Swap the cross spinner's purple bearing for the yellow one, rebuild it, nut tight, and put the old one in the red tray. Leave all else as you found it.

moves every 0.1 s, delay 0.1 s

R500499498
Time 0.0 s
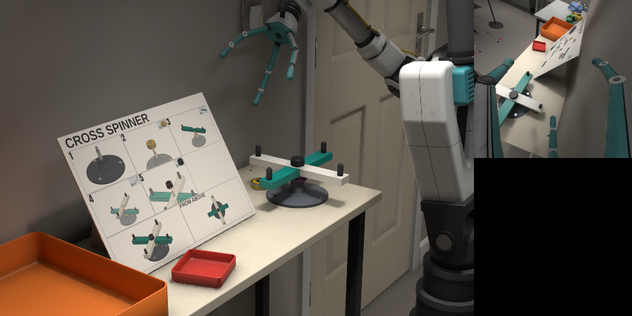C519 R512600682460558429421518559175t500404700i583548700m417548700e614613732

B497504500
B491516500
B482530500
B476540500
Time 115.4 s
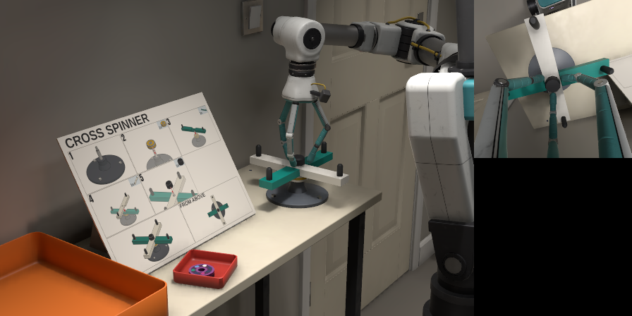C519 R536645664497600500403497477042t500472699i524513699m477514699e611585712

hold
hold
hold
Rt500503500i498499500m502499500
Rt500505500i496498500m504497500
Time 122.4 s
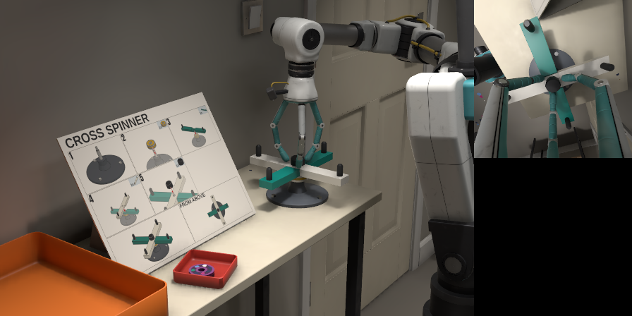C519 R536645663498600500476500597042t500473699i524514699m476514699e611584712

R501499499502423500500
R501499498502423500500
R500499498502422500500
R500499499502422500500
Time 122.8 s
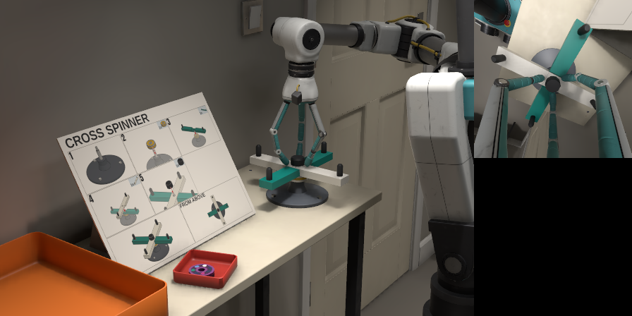C519 R536645664497600500412498548042t500473699i524514699m476514699e611585712

R500499499502426500500e502500500
R500499499502446500500
R500498499501469500500
R501499498501487500500
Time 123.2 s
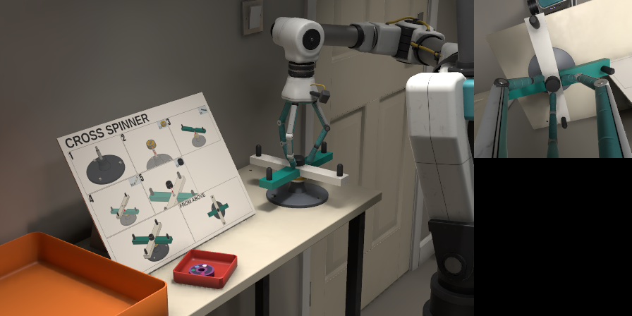C519 R536645664497600500403497477042t500473699i524514699m476514699e611584712

hold
hold
hold
Rt500503500i498499500m502499500
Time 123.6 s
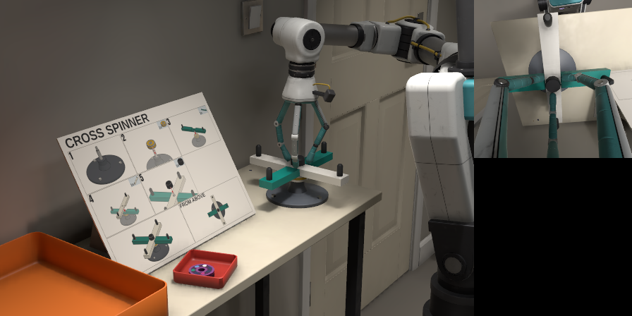C519 R536645664497600500405497470042t500473699i524514699m476514699e611584712

R500498499500501500500t500505500i496498500m504498500
Rt500505500m504498500
R500498499500502500500t500505500i496498500m504498500
R500499499500503500500t500505500i496498500m504498500
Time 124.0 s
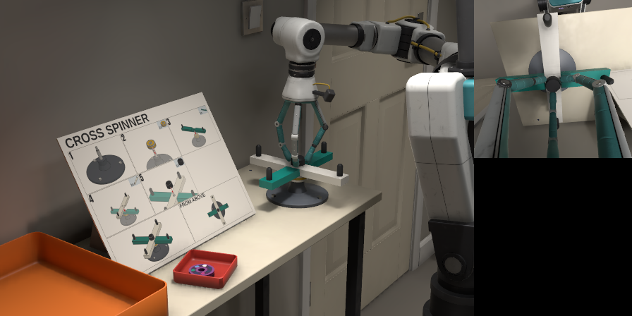C519 R536645664497600500404497471032t500478699i520511699m480511699e611584712

R500499499500508500500t500500501i496498500m504498500
R500499498499527500500t500501500i500499500m501499500
R500499498499548500500t500509497i491495497m509494497
R500500498498565500500t500517494i482491493m517489493
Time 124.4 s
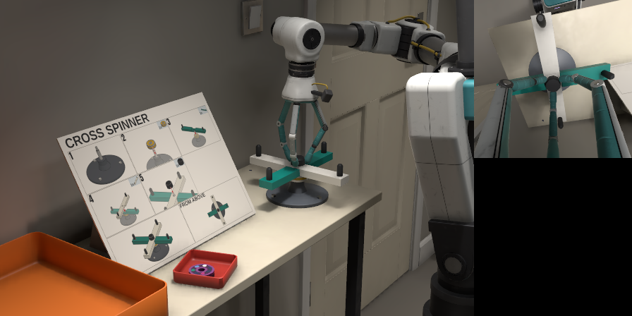C519 R536645664497600500400497493029t500479700i519510699m482511700e611585712

R500499498498573500500t500521492i475487490m523485490
R499499498498576500500t500520493e502498500
R499499498498577500500m523487491
R499498498499577501500
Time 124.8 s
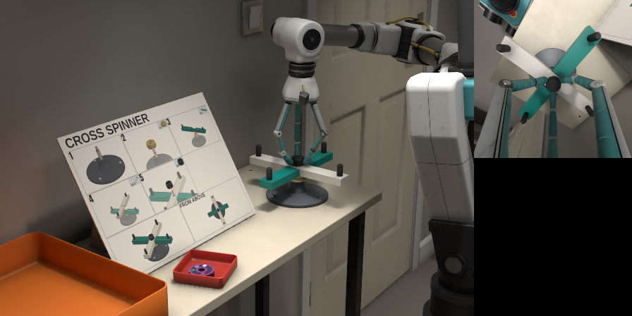C519 R536645664498600500425499566026t500481699i517510699m483510699e611584712

R499498499499577501500
R499498499499577501500
R499498499498577501500e505499501
R499499499498577501500
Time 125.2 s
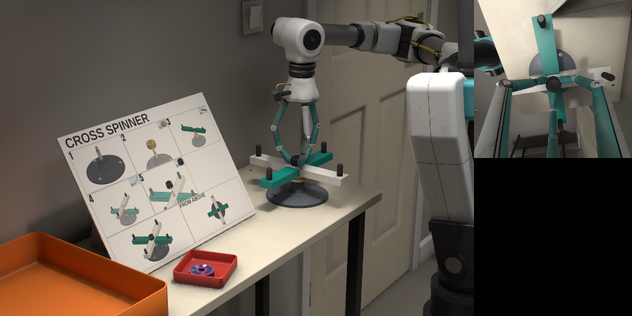C519 R536646663498600500498499600026t500481699i517510699m483510699e611584712

R499499499498577501500
R499498500498577500500
R500498500498577500500e505497501
R500499500498577500500
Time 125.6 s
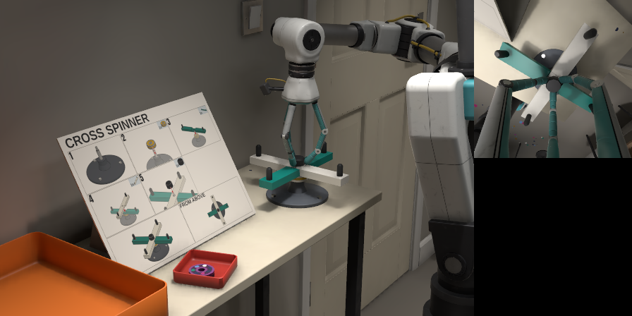C519 R536646663498600500573502569026t500481699i517510699m483510699e610584712

R500499499498578501500
R500499499498578501500
R501499499498577501500
R501499499498577500500e505497501
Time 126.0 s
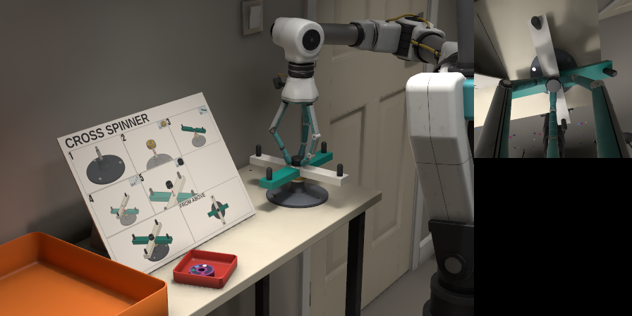C519 R536646663497600500600503492026t500481699i517510699m483510699e611583712

R501499499498577500500
R501498499498577500500
R501498499498577500500
R501499498498577500500
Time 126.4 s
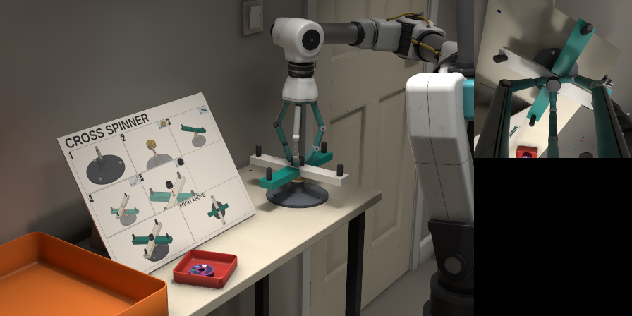C519 R536646664497600500562501421026t500481699i517510699m483510699e611582712

R501499498498577500500e503498500
R501499498499577500500
R500498498499577500500
R500499498499577500500
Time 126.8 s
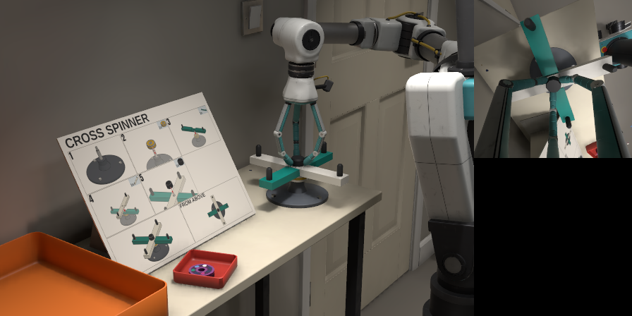C519 R536646664498600500484500401026t500481699i517510699m483510699e611581712

R500499498498573501500
R500499498499554501500e505497501
R500498498499532501500
hold
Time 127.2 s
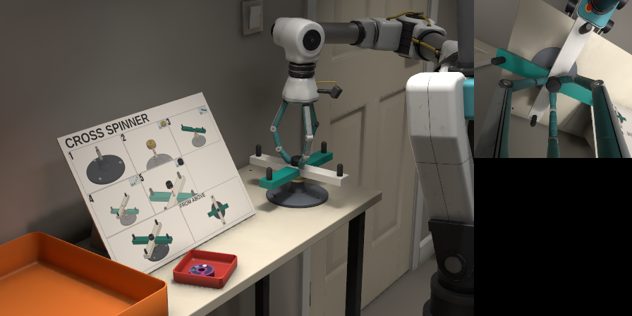C519 R536646664497600500427498431026t500481699i517510699m483510699e612581712

hold
hold
hold
Rt500514496i482489494m517491494
R500499498500499500500t500505498i494496498m506497498
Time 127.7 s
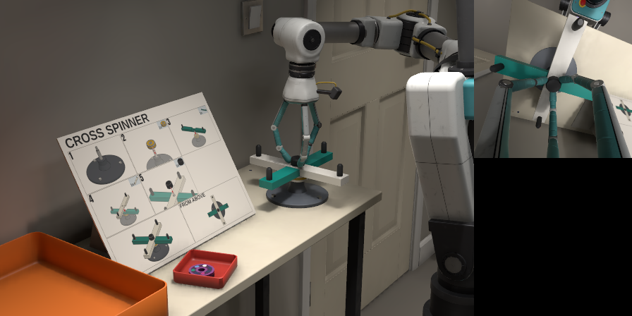C519 R536646664497600500424498435027t500481699i518510699m483510699e612580712

R500499498500498500500t500499500i501500500m499500500
R500499498501494500500t500499500i501501500m499501500
R500499498501475500500t500499500i501501500m499501500
R500499498502455500500t500499500i502501500m499501500
R500499498502438500500t500495500i504502500m496503500
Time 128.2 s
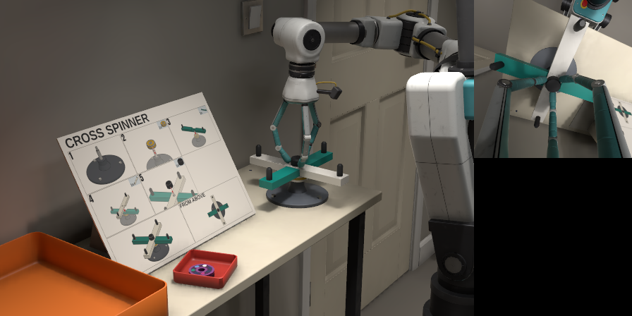C519 R536646664497600500434498425032t500478699i519511699m480511699e611581712

R500499499502430500500t500495500m496503500
R500499499502427500500i503502500
R500499499502426500500e502502500
R500498499503425500500
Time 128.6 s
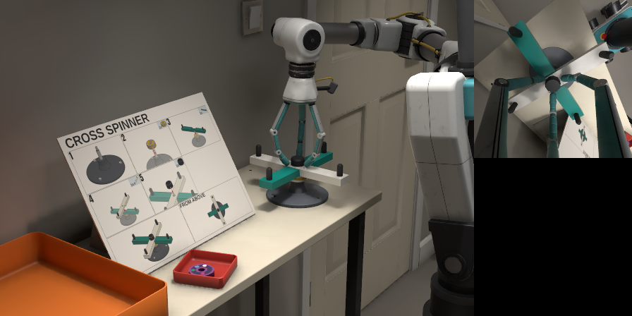C519 R536646664497600500501500400042t500473699i523513699m476514699e611582712

R500498498503425500500
R500498498503425500500
R500499498502425500500
R500499499502426500500e503500500
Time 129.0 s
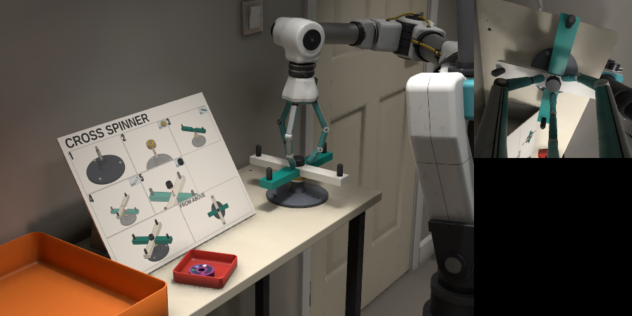C519 R536646663497600500573502432042t500473699i524514699m476514699e611583712

R501499499502426500500
R501499499502426500500
R501499499502425500500
R500499499502425500500
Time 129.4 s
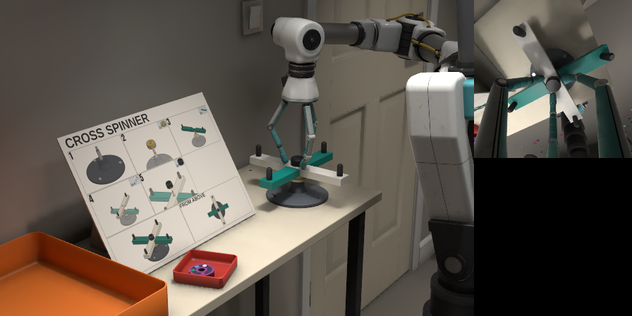C519 R536646663497600500600503505042t500473699i524514699m476514699e611583712

R500499499502425500500
R500499498502425500500e501501500
R500499498502429500500
R500499498502448500500
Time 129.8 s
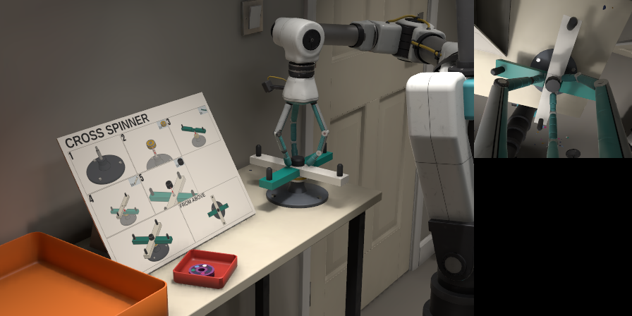C519 R536646664497600500565502576042t500473699i524514699m476514699e611583712

R500499499501470500500
hold
hold
hold
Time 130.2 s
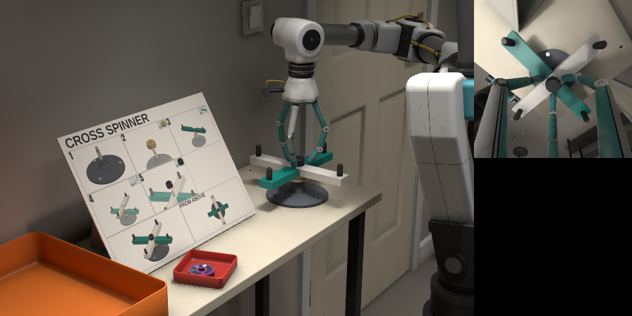C519 R536646664497600500535501594042t500473699i524514699m476514699e611584712

hold
Rt500502500i498499500m502499500
Rt500504500i496498500m504498500
R500499498500501500500
Rt500504500i496498500m504498500
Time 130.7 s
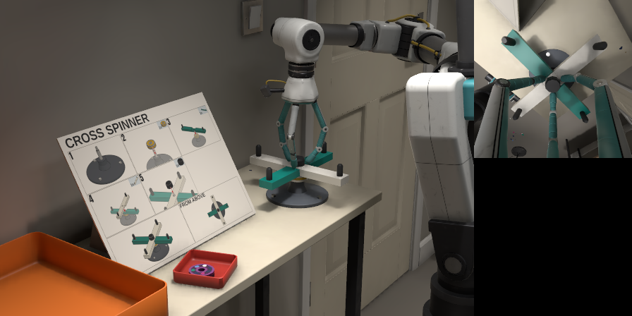C519 R536646664497600500535501594035t500477699i521512699m479512699e611584712

R500499498500502500500t500504500i497498500m504498500
R500498498500502500500t500504500i497498500m504498500
R501498499500505500500t500499500i496498500m499500500
R501499499500512500500t500508497i489494496m511493496
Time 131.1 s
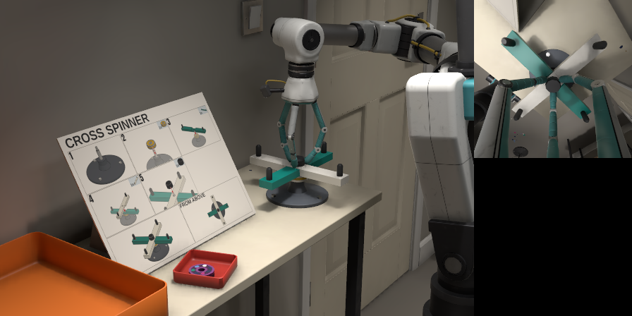C519 R536646664498600500537501593030t500479699i519511700m481511700e611584712

R501499499500530500500t500519493i476487490m524485490
R500499498499550500500t500520494i475487490m525485490
R500498498499566500500t500518495i476489491m522486491e503499501
R500498498498574500500
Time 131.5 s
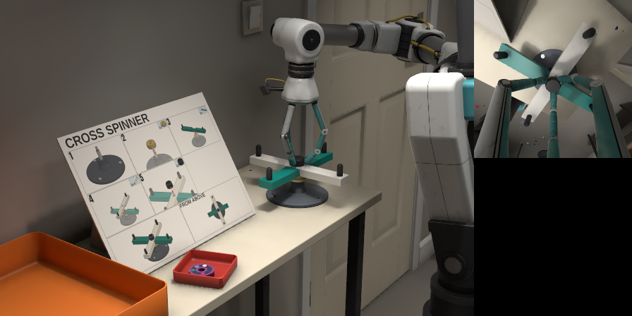C519 R536646664498600500572502569026t500481698i518508699m484511699e611584712

R501498499498576500500m522485491
R501499498498577500500i475489491m522484491e503498500
R501499498498577500500
R500499498499577500500
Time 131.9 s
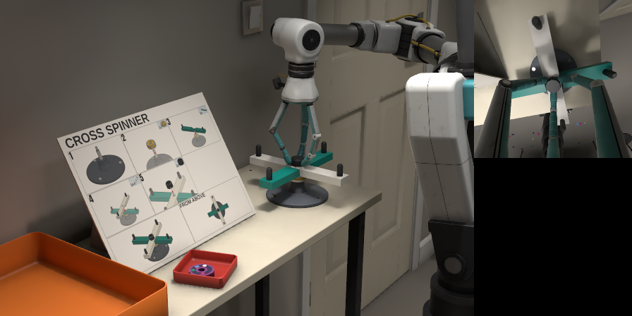C519 R536646664497600500600503494026t500481699i518508699m483511699e611583712

R500499498498577500500t500518494i473489490m523484490
R500499498498575500500t500521493i470488488m527482488e502499500
R500498498499562500500t500524491i467486486m530480486
R500498498499547500500t500525491i465485485m531479485
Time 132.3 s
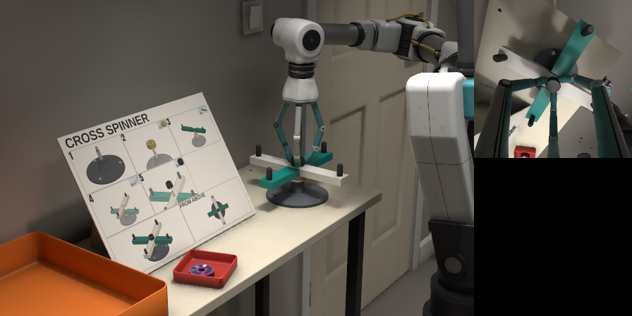C519 R536646664498600500565502424026t500482698i518508699m484511699e611582712

R500498498499534500500t500521492i469488487m527480487
R500498498499528501500t500523492i465488486m528478486
R500498498499526501500t500524491i463489485m529476485
R500498498500524500500i462489484m528475485
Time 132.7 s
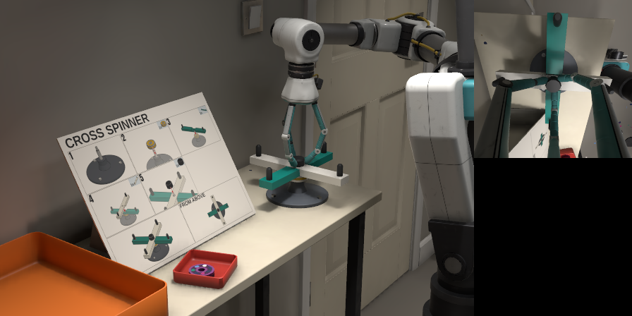C519 R536646664497600500536501407026t500482698i519506699m486513699e611582712

R500498498500520500500i462491485
R500498498500515500500i461492485m526474485
R501498498500512500500
R501498498500510500500i460494485m526472485
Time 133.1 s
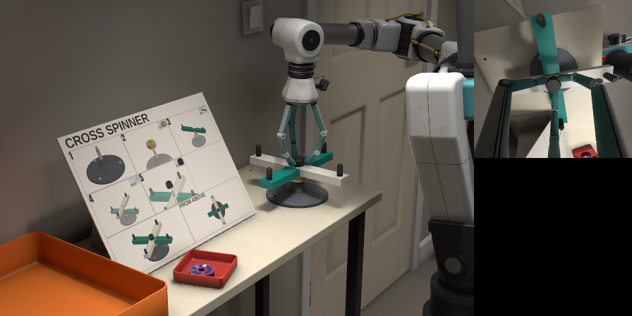C519 R536646664498600500518501402026t500482698i519506699m486513699e611582712

R500498498500509500500
R500498498500509501500
R500498498500509501500t501524491i459496484m525471485
R500499498500499500500
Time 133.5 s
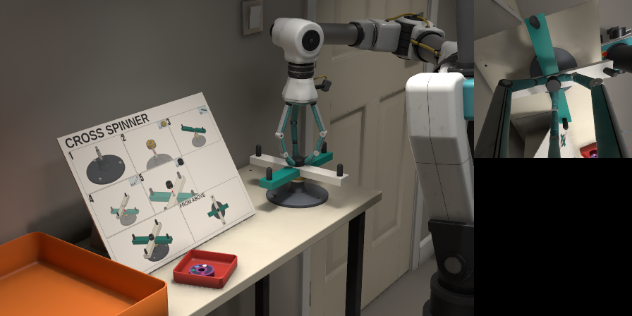C519 R536646664497600500510501400026t500482698i520505699m486513699e611582712

Rt501524491i458498484m524469485
hold
Rt501524491i457499484m523468484
hold
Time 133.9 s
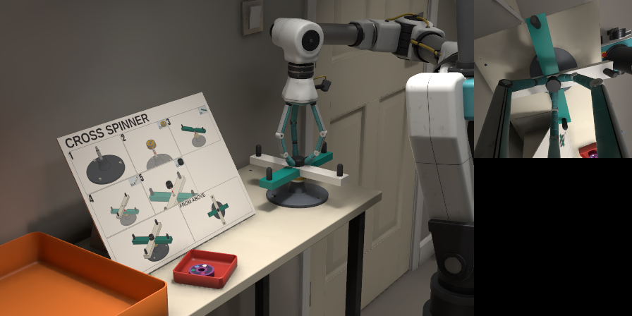C519 R536646664498600500513501401026t500482698i519506699m486513699e610582712

Rt501516495i472495491m519483492
R500498498500500500500t500504499i493500499m504495499
Rt500499500i501500500m499500500
Rt500499500i501501500m498500500
Rt500499500i501502500m498500500
Rt500498500i501502500m498501500
R501497499t500493500i505506500m493503500
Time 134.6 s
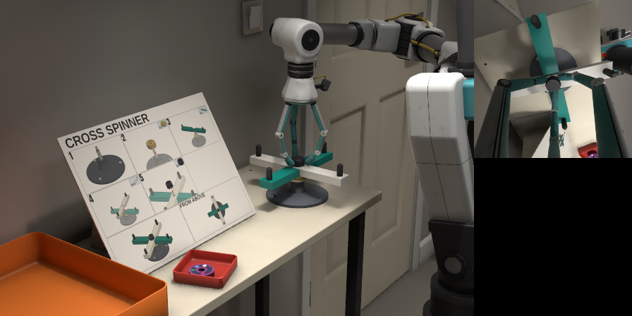C519 R536646664498600500514500401032t500478699i522507699m483514699e610582712

R501490499t500486500i509509500m487504500
R501481499501501501500t500488501i508508500m488503500
R501473498502501503500i504505500
R502466497504501507500
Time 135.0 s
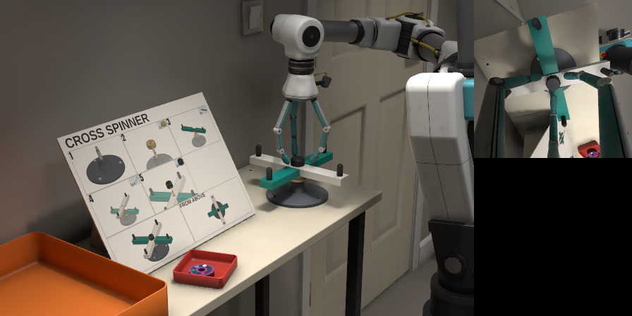C519 R536642664497600501513501401058t500465699i531517699m470518699e611581712

R506457495508500513500i500501500m499500500
R511448493511500520500
R518442489514500524500m499500500
R522444487514500525500e541473499
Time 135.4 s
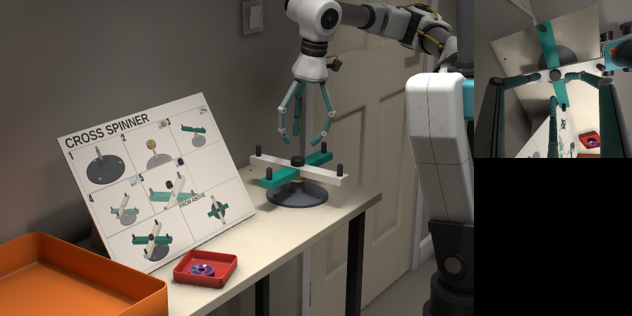C519 R538627663479597510511513401059t500464699i531517699m469518699e617574712

R521453487512500521500e535477498
R517466489509500515500
R511480492505500509500
hold
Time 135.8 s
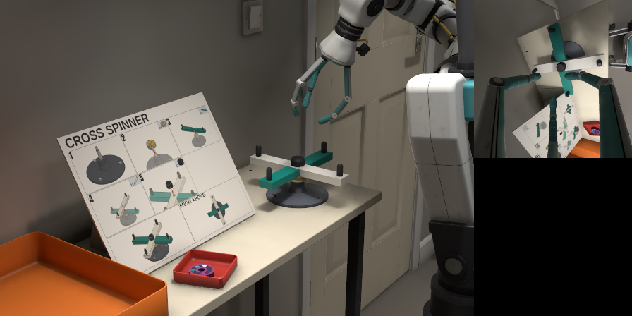C519 R542614661460589521507526404059t500464699i531517699m469518699e625567712

Ri500501500
hold
hold
hold
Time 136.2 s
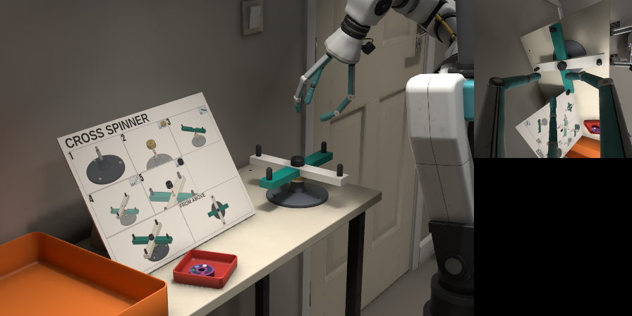C519 R543613660459589521507526404059t500464699i531518699m469518699e626567712

hold
hold
hold
hold
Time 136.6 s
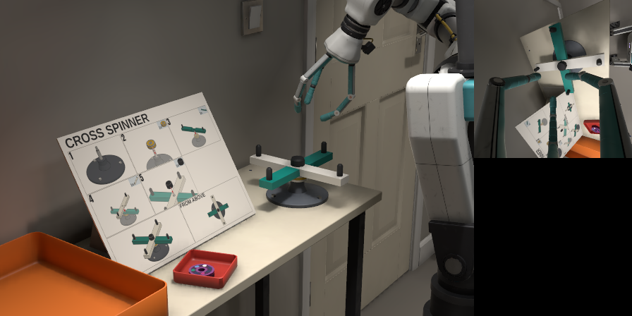C519 R543613660459589521507526404059t500464699i531518699m469518699e626567712

hold
hold
hold
hold
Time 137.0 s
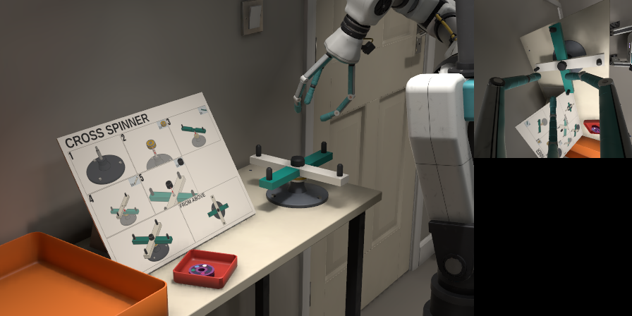C519 R543613660459589521507526404059t500464699i531518699m469518699e626567712

done
